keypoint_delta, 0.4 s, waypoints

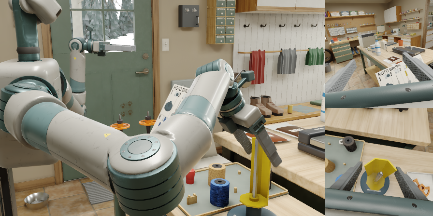R 254 310 801, 53 81 24, 42 -1 -91, 90. L -147 70 1571, 99 7 -8, -8 -2 -100, 128. Base. Camera 511, 0 22 97, 100 1 0

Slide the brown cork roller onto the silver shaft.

R477491489500499500500499500 L500500500500500500500500500 B500500500
